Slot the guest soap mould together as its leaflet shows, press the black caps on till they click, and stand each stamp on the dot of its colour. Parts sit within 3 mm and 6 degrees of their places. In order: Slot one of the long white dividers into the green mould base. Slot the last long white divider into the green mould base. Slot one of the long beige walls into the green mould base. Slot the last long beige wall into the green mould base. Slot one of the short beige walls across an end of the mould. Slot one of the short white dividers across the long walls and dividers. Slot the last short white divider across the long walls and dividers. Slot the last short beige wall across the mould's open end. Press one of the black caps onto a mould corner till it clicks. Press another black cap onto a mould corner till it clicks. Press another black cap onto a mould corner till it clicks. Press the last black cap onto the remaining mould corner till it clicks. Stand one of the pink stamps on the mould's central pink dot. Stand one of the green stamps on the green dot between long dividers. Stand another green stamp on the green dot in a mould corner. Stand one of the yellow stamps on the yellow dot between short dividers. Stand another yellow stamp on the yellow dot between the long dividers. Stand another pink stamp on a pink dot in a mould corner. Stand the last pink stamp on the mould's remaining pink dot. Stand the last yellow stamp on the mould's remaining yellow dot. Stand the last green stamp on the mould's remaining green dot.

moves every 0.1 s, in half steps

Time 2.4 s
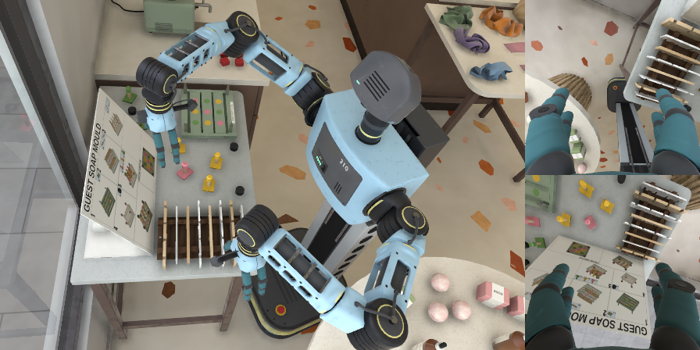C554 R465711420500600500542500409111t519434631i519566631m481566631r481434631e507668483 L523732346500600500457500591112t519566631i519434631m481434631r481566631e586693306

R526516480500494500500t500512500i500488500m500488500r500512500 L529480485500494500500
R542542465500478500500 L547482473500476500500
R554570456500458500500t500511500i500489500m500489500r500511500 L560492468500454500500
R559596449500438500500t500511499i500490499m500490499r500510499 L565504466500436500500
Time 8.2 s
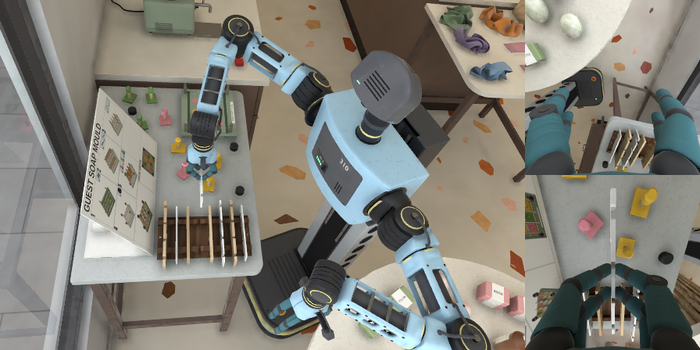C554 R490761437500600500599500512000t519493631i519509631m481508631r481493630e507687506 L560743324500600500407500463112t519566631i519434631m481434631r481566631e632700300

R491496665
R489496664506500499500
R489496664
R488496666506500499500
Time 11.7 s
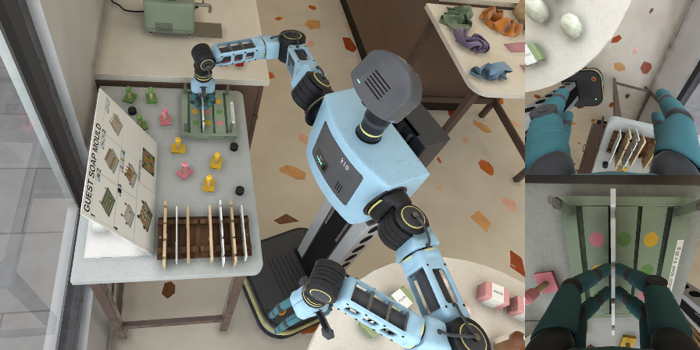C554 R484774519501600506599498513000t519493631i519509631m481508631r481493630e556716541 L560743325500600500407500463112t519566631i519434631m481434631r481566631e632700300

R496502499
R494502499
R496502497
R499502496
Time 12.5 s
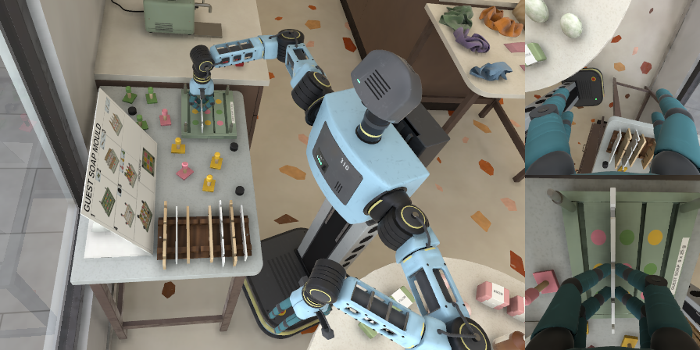C554 R483776519502600505599498513000t519493631i519509631m481508631r481493630e554715541 L560743325500600500407500463112t519566631i519434631m481434631r481566631e632700300

R504506499492500499500
R502508500492500499500
R502508502
R502506500
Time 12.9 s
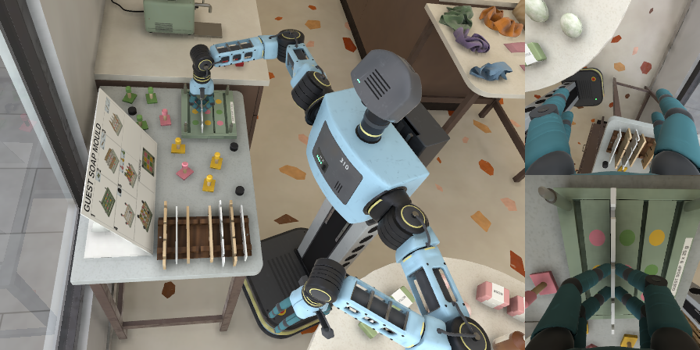C554 R483777519503600501599497513000t519493631i519509631m481508630r481493631e555716541 L560743325500600500407500463112t519566631i519434631m481434631r481566631e632700300

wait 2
Rt500511495m500482491
Rt500505498i500491496m500491496r500508496
Rt500499500i500501500m500501500r500499500
Rt500498500i500503500m500503500r500498500
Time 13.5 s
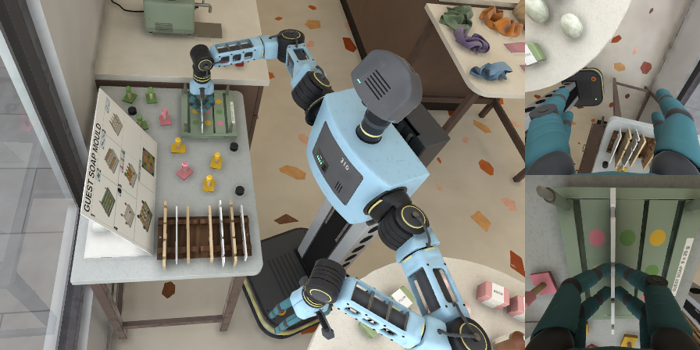C554 R483777519503600501599497513002t519492631i519510631m481509631r481491631e555716541 L560743325500600500407500463112t519566631i519434631m481434631r481566631e632700300

R502500500t500496500i500504500m500504500r500496500
Rt500493500i500506500m500506500r500494500
R502498500r500494500
Rt500496500i500502500m500503500r500496500
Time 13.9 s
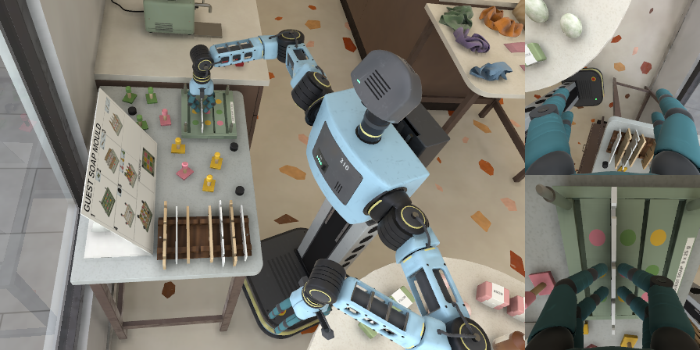C554 R483777519503600501599497513014t519485631i519515631m481515631r481486631e555716541 L560743325500600500407500463112t519566631i519434631m481434631r481566631e632700300

Rt500499500
R502486498e500510498
R503464496
R509448473
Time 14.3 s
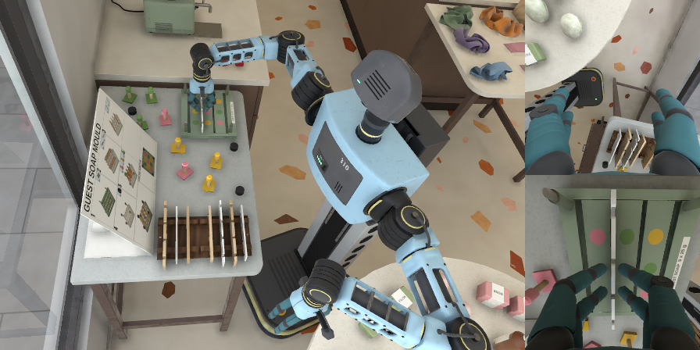C554 R483774519503600501599497513014t519485631i519515631m481515631r481485631e555717541 L560743325500600500407500463112t519566631i519434631m481434631r481566631e632700300

R517442434
R528454395
R533468366500500500500e464486496
R535482350e447482491
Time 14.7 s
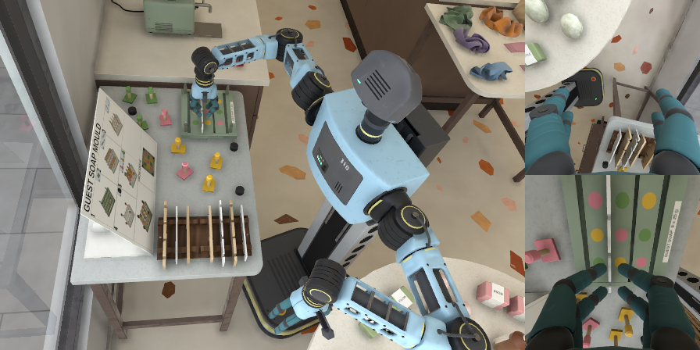C554 R487767502502600502599498513014t519485631i519515631m481515631r481485631e552715540 L560743325500600500407500463112t519566631i519434631m481434631r481566631e632700300

R536490344498500502500e433468487
R539494342
R541494343
R541496341
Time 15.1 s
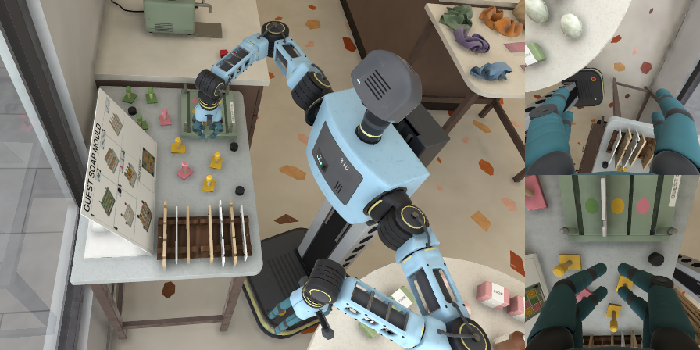C554 R492766476501600502599499513014t519485631i519515631m481515631r481485631e540708537 L560743325500600500407500463112t519566631i519434631m481434631r481566631e632700300

R541496341
R541496341496502499500
R541494343
R541494341
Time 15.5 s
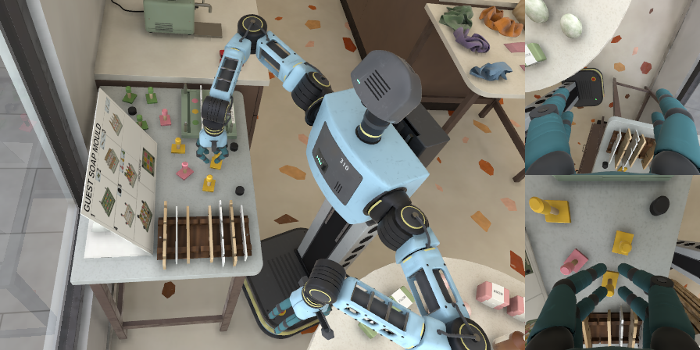C554 R498765451501600502599499512014t519485631i519515631m481515631r481485631e520697525 L560743325500600500407500463112t519566631i519434631m481434631r481566631e632700300

R541494341e400446361
R541496341e414454350
R541496341496500501500e431460344
R539496340
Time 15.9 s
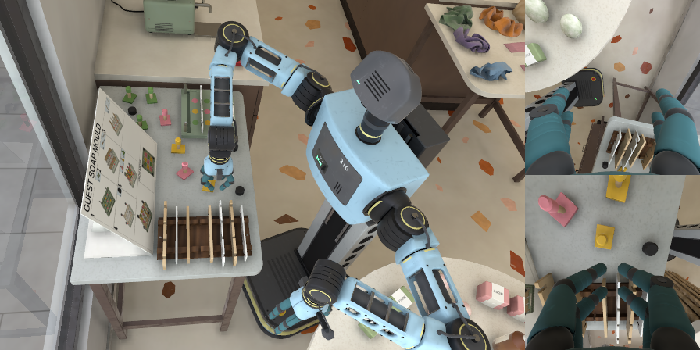C554 R504765425500600502599499512014t519485631i519515631m481515631r481485631e504689501 L560743324500600500407500463112t519566631i519434631m481434631r481566631e632700300

R539496342
R539502350
R535512366
R527524397
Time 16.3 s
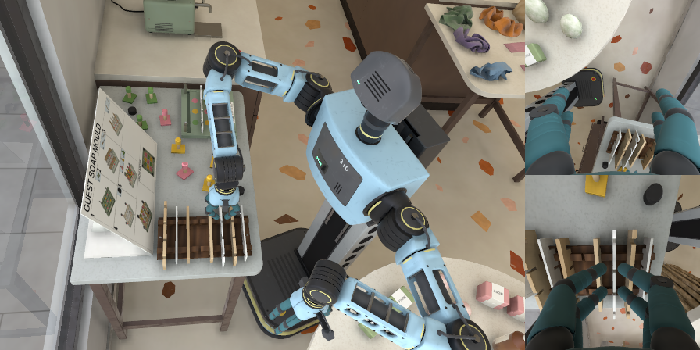C554 R509765401500600501599500513014t519485631i519515631m481515631r481485631e499688475 L560743324500600500407500463112t519566631i519434631m481434631r481566631e632700300

R517534434
R510532467
hold
hold
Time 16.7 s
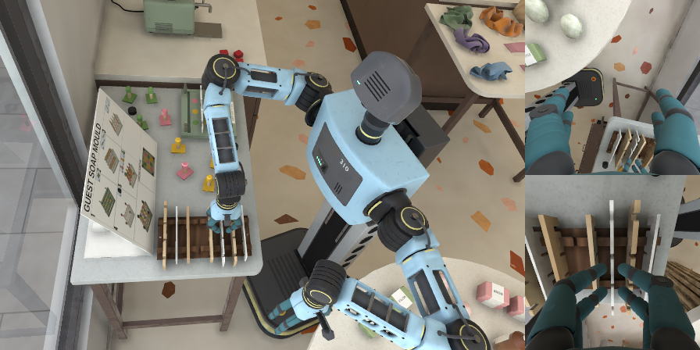C554 R511770395500600500599500512014t519485631i519515631m481515631r481485631e499691466 L560743324500600500407500463112t519566631i519434631m481434631r481566631e632700300

hold
hold
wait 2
R499500504
hold
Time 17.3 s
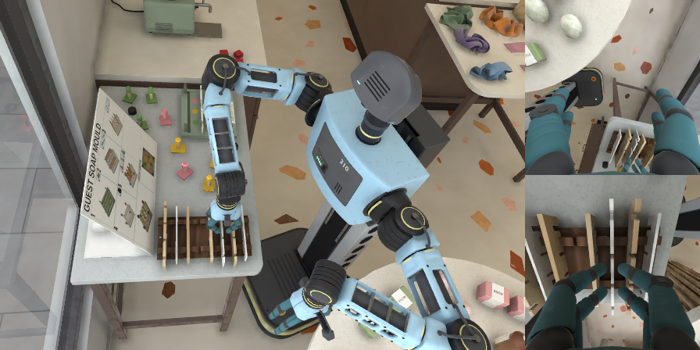C554 R511770395500600500599500512014t519485631i519515631m481515631r481485631e499691466 L560743324500600500407500463112t519566631i519434631m481434631r481566631e632700300

R499502504
hold
hold
hold
R502510502
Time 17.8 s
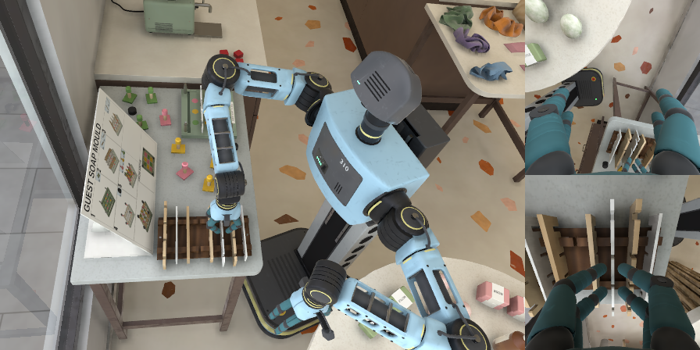C554 R510770395500600500599500512014t519485631i519515631m481515631r481485631e499691466 L560743324500600500407500463112t519566631i519434631m481434631r481566631e632700300

R501522504
R501532504
R502532502
R502528502
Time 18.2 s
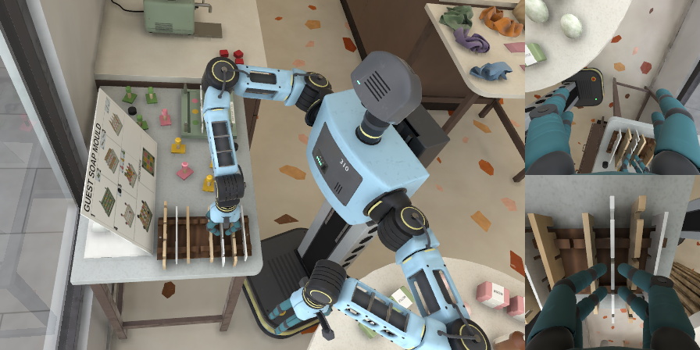C554 R510775395500600500599500512014t519485631i519515631m481515631r481485631e498693466 L560743324500600500407500463112t519566631i519434631m481434631r481566631e632700300

R502522502t500505500i500495500m500496500r500504500
R500514502
R500510502t500505500m500496500r500504500
Rt500505500i500495500m500496500r500504500
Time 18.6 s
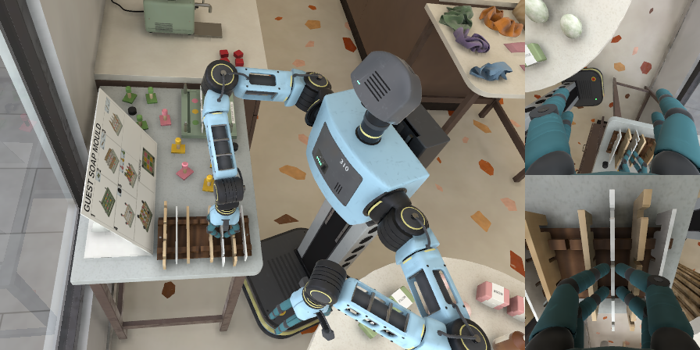C554 R510778395500600500599500512005t519489631i519511631m481512631r481488631e498695465 L560743324500600500407500463112t519566631i519434631m481434631r481566631e632700300

Rt500505500i500495500m500496500r500504500
Rt500503500i500500501m500496500r500504500
Rt500500499i500501499m500501500r500504500
R501500504t500504498i500495498m500497499r500502499
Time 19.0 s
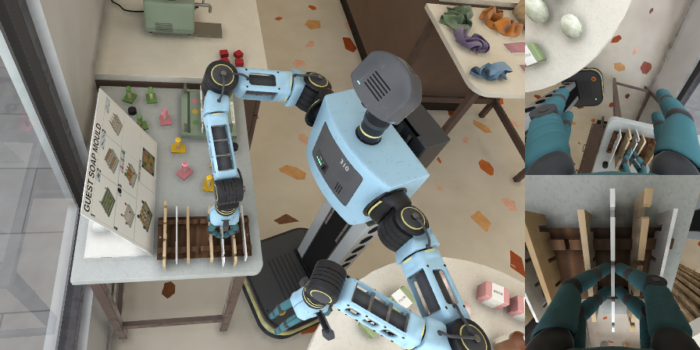C554 R510778395500600500599500512003t519492632i519511632m481510631r481491631e498695465 L560743324500600500407500463112t519566631i519434631m481434631r481566631e632700300

Rt500508496i500487494m500489495r500509496
Rt500513495i500480491m500482491r500515492
R502486502t500514494i500479490m500480490r500517491
R502466502t500513494m500482491r500517491
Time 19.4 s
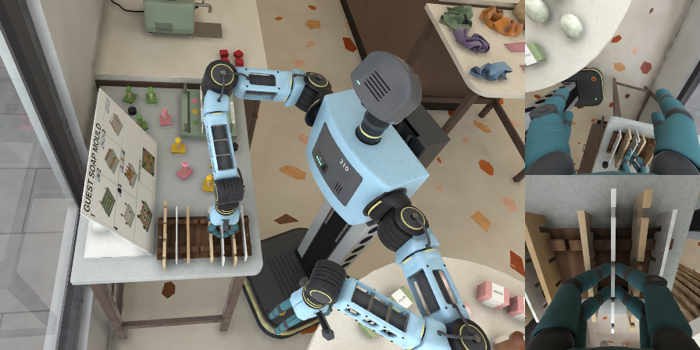C554 R510777395500600500599500512000t519493631i519509631m481508630r481493630e498695465 L560743324500600500407500463112t519566631i519434631m481434631r481566631e632700300

R500438512e503464519
R497416532
R493414566
R486432607
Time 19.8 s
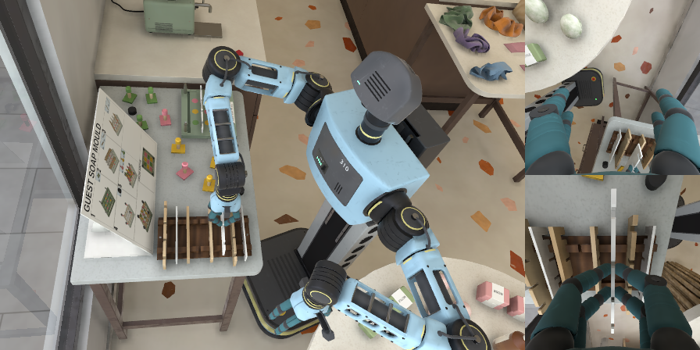C554 R510765400500600499599500512000t519493631i519509631m481508630r481492630e499688471 L560743324500600500407500463112t519566631i519434631m481434631r481566631e632700300

R483458639502500500500
R479478659
R478488665504500499500
R480492665
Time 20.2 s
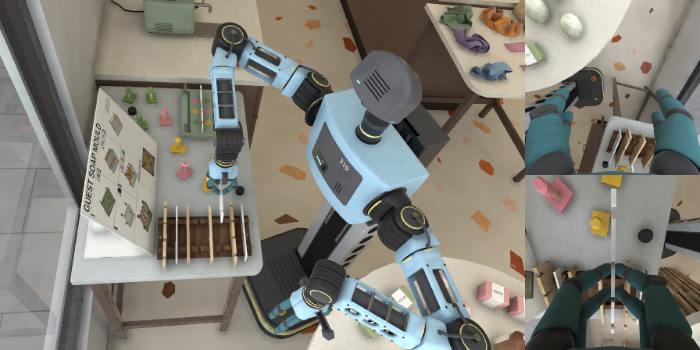C554 R506761425499600500599501512000t519493631i519509631m481508630r481492630e503687497 L560743325500600500407500463112t519566631i519434631m481434631r481566631e632700300

R481494663506500499500
R481494663
R481494663
R480496665504500499500
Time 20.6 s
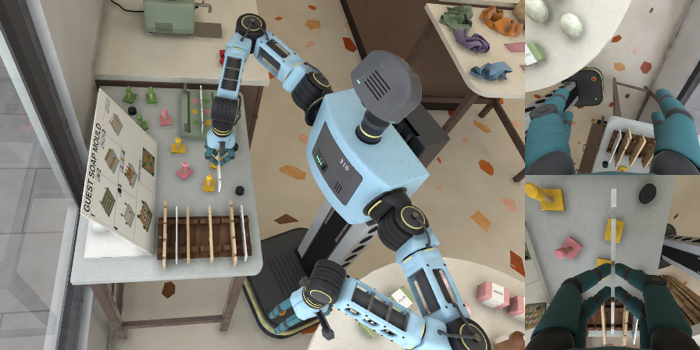C554 R502760452500600500599500512000t519493631i519509631m481508630r481492630e518695523 L560743325500600500407500463112t519566631i519434631m481434631r481566631e632700300

R480496665506500499500
R480496665e639584578
R480496665e635580555
R481496663506500499500e624570537
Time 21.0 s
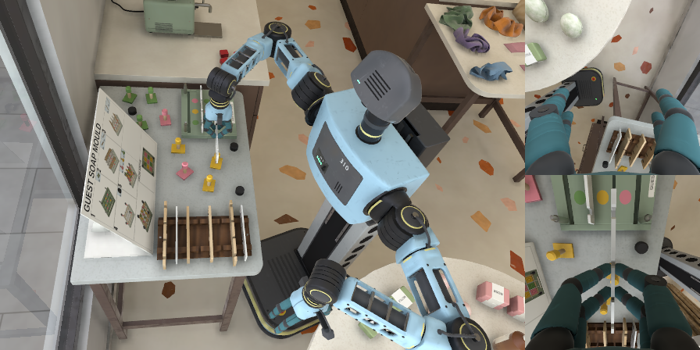C554 R499759478500600502599500513000t519493631i519509631m481508630r481492630e541709538 L560743325500600500407500463112t519566631i519434631m481434631r481566631e632700300

R483496663e610546523
R482496665e599520517
R482500665506500499500e585502512
R480506665e568496507
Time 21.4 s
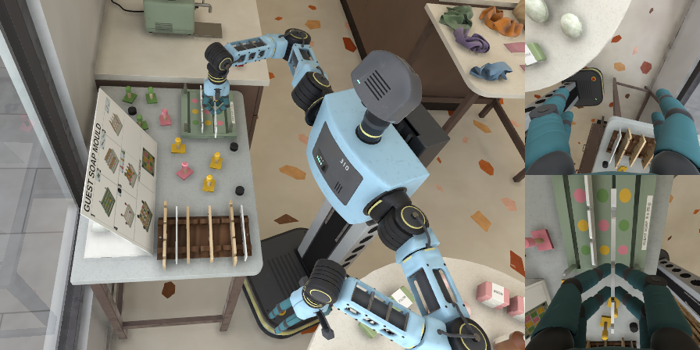C554 R495758504501600503599499513000t519493631i519509631m481508630r481492630e559715541 L560743325500600500407500463112t519566631i519434631m481434631r481566631e632700300

R484526641e552496505
R489554600e534502502
R496570558e520504499
R500566526
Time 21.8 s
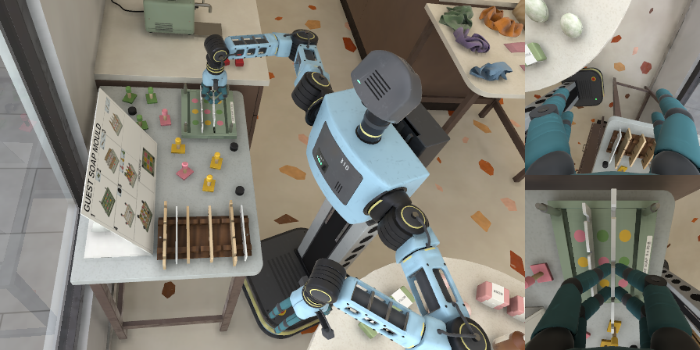C554 R493767520501600504599498513000t519493631i519509631m481508630r481492630e565715542 L560743325500600500407500463112t519566631i519434631m481434631r481566631e632701300

R502548511
R502526502
hold
hold
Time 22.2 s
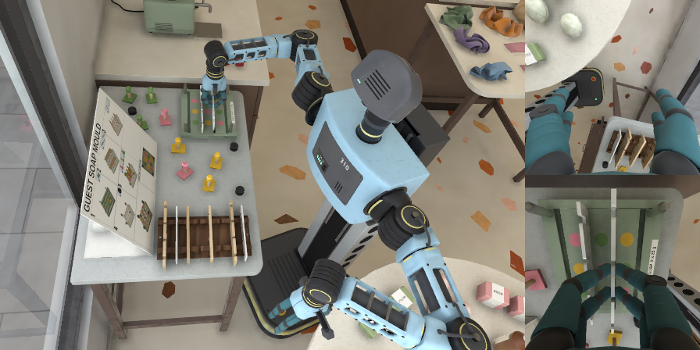C554 R493771521501600505599499513000t519493631i519509631m481508630r481492630e566715542 L560743325500600500407500463112t519566631i519434631m481434631r481566631e632700300

hold
hold
hold
hold
R504498499
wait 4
R502504498502500500500
R502508498504498503500
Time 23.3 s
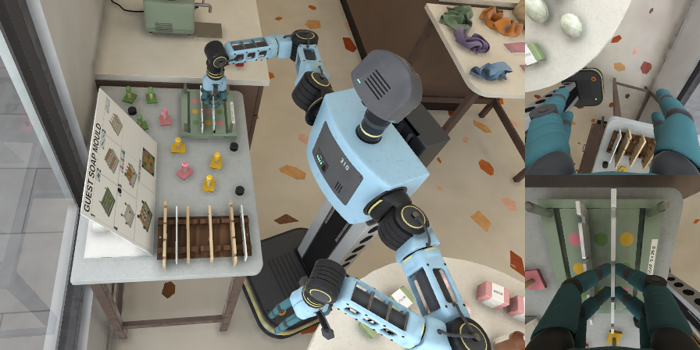C554 R494772521501600505599499513000t519493631i519509631m481508630r481492630e566715542 L560743325500600500407500463112t519566631i519434631m481434631r481566631e632700300

R503512496
R502512498
R504510501t500512494i500479489r500517491
R506506501
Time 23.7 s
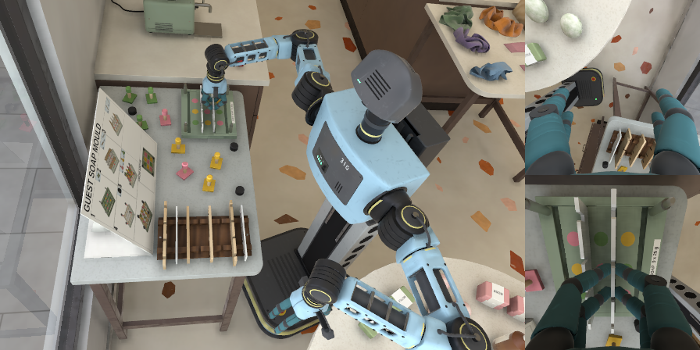C554 R494774520500600506599499514000t519493631i519509631m481508630r481493630e566715542 L560743325500600500407500463112t519566631i519434631m481434631r481566631e632700300

R508504501
R508502501
R510502502
R510500500
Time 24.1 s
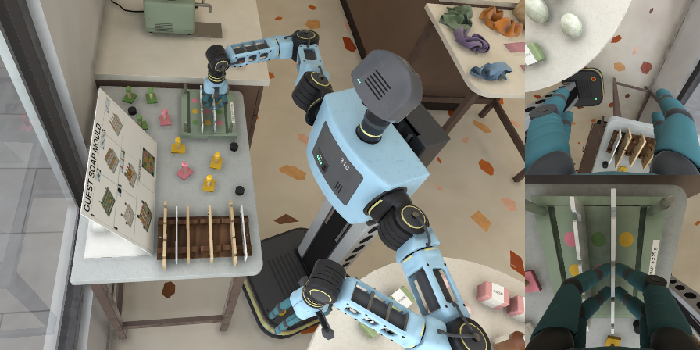C554 R495774521500600506599499514000t519493631i519509631m481508630r481493630e567715542 L560743325500600500407500463112t519566631i519434631m481434631r481566631e632700300

R507500495
R503502492
R499504492498500500500
R499506494494500499500
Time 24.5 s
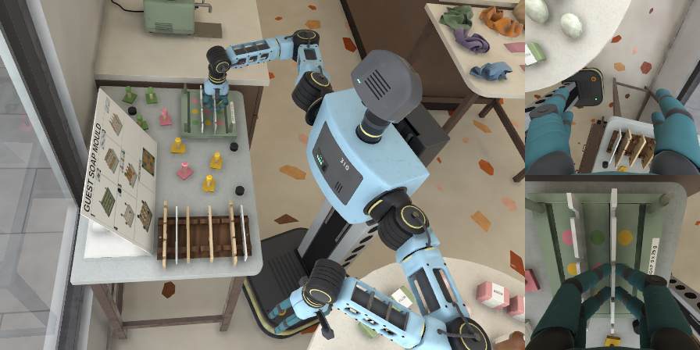C554 R495775520500600506599500513000t519493631i519509631m481508630r481493630e567714542 L560743325500600500407500463112t519566631i519434631m481434631r481566631e632700300

R498506498492500499500
R500508500492500499500
R502508500494498499500
R502508500
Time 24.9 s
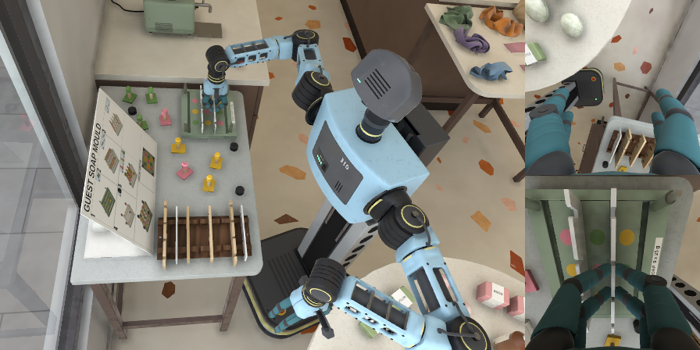C554 R495776520500600502599499514000t519493631i519509631m481508630r481493630e567715542 L560743325500600500407500463112t519566631i519434631m481434631r481566631e632700300

R502506500498500500500
R502504500
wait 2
Rt500506498i500489495m500491496r500509496
Rt500500501i500501500m500499500r500499500
R502500498t500498500i500502500m500502500r500498500
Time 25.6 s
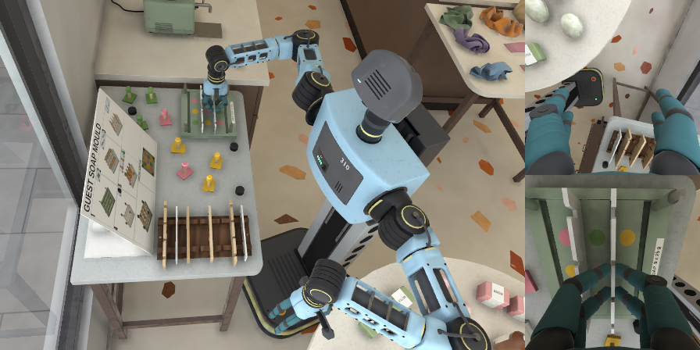C554 R495777520501600502599499514001t519493631i519509631m481509631r481492630e567715542 L560743325500600500407500463112t519566631i519434631m481434631r481566631e632700300

Rt500496500i500504500m500504500r500496500
Rt500493499i500505500m500506500r500494500
Rt500493499m500507500r500494500
Rt500496500m500503501r500496501
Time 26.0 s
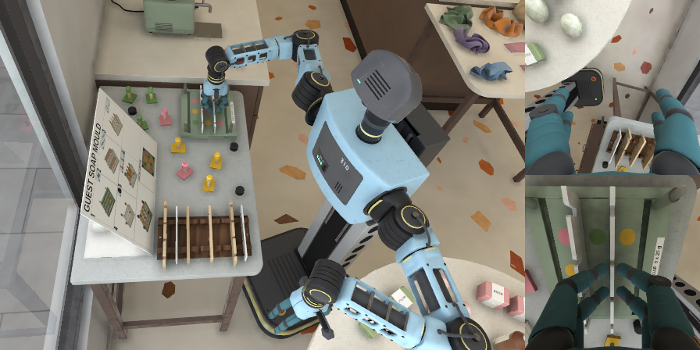C554 R495777520501600502599499514011t519486631i519514631m481514631r481487631e567715542 L560743325500600500407500463112t519566631i519434631m481434631r481566631e632700300

Rm500501500
R502486500t500499500i500502499m500501500r500498500e502510498
R503464496
R507448473t500499500i500501500r500499500
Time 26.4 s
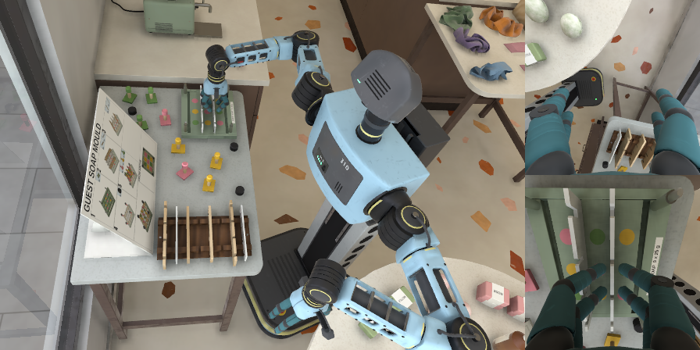C554 R495775520500600502599499514015t519484631i519516631m481516631r481484631e567716542 L560743325500600500407500463112t519566631i519434631m481434631r481566631e632700300

R515444434
R524456394e475494502
R529472365498500500500e459494501
R532484349e438490498
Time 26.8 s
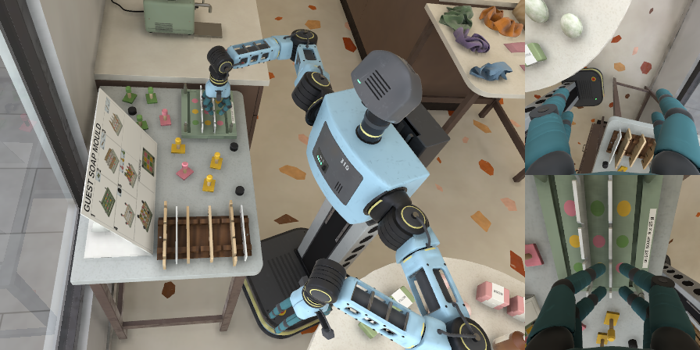C554 R497767506500600502599500514016t519484631i519517631m481517631r481483631e564715542 L560743325500600500407500463112t519566631i519434631m481434631r481566631e631700300

R534492344e418482494
R535494342e395472486
R537496342
R537494342
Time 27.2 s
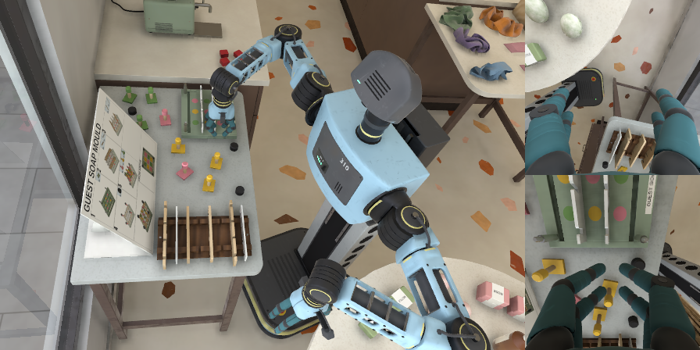C554 R502766480500600502599500514016t519484631i519516631m481517631r481483631e548711540 L560743325500600500407500463112t519566631i519434631m481434631r481566631e631701300

R537496342
R537496342496502499500
R537496342e349430387
R537496342e360432367
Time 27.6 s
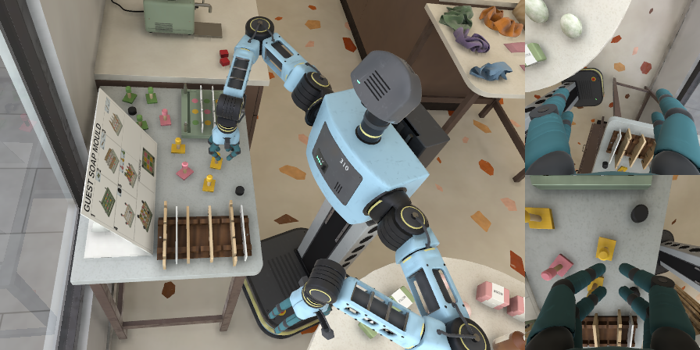C554 R507766455500600502599500513016t519484631i519516631m481517631r481483631e523700528 L560743325500600500407500463112t519566631i519434631m481434631r481566631e632700300

R537496342e376438347
R537496340e396452334
R537496340e417466328
R537496340e440476328
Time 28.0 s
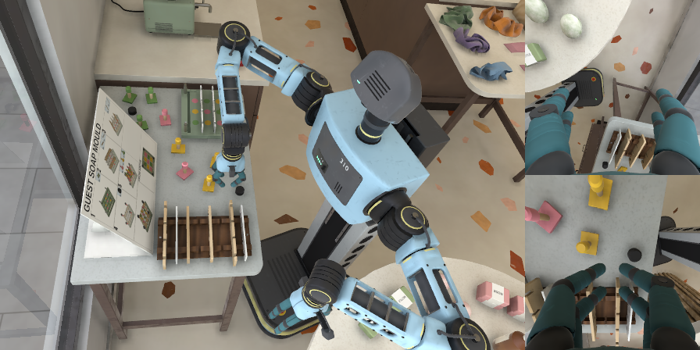C554 R512765429500600502599500513016t519484631i519516631m481517631r481483631e504691502 L560743324500600500407500463112t519566631i519434631m481434631r481566631e632700300

R537498342e460486331
R535504350e478494340
R532512368e491504359
R526522397e498516394
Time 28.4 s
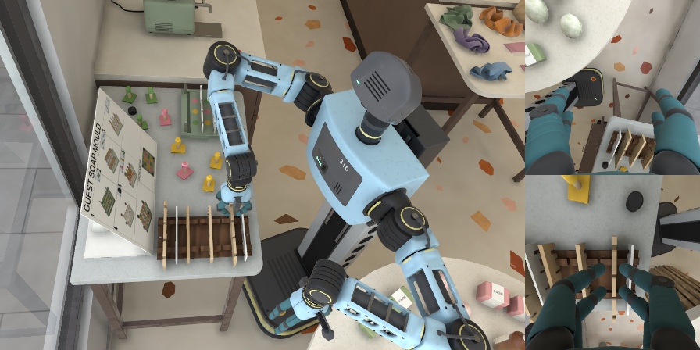C554 R517765404500600502599500513016t519484631i519516631m481517631r481483631e498689475 L560743324500600500407500463112t519566631i519434631m481434631r481566631e632701300

R515532434e499524433
R508532467e500520465
R504524488496500501500
hold
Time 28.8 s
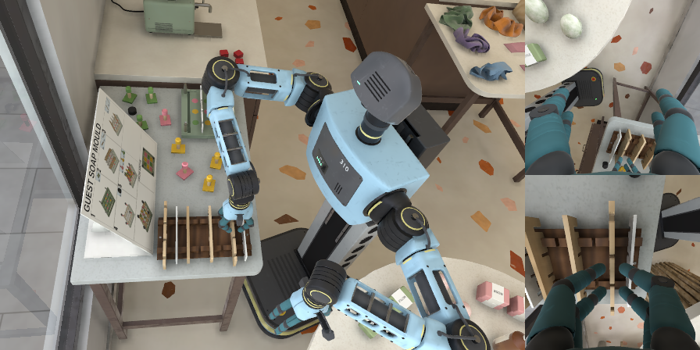C554 R519770396500600501599500513016t519484631i519516631m481517631r481483631e499692465 L560743324500600500407500463112t519566631i519434631m481434631r481566631e632701300

hold
hold
hold
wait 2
R499498506
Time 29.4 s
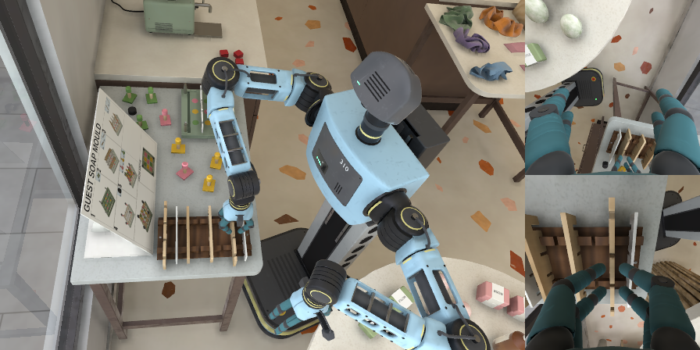C554 R519771395500600500599500513016t519484631i519516631m481517631r481483631e499692465 L560743324500600500407500463112t519566631i519434631m481434631r481566631e632701300

hold
hold
hold
hold
R501512504
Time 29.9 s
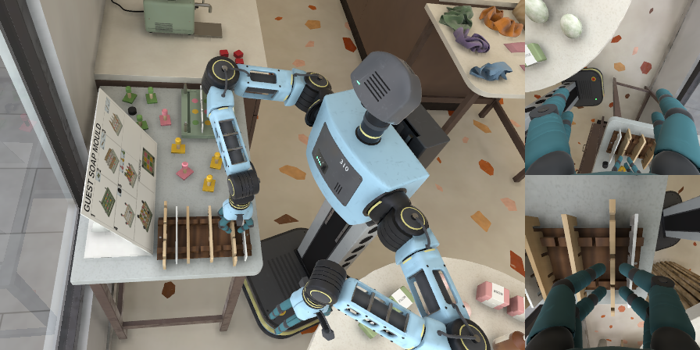C554 R519771396500600500599500513016t519484631i519516631m481517631r481483631e498692466 L560743324500600500407500463112t519566631i519434631m481434631r481566631e632701300

R501524504
R501532504
R500532502
R500526502
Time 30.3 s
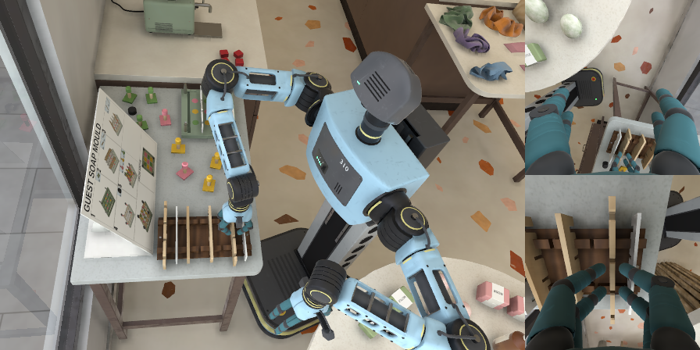C554 R519775396500600500599500513016t519484631i519516631m481517631r481483631e498695465 L560743324500600500407500463112t519566631i519434631m481434631r481566631e632701300

R500520502t500505500i500494500m500495500r500505500
R502514502
R502510502t500505500r500505500
Rt500505500i500494500m500495500r500505500
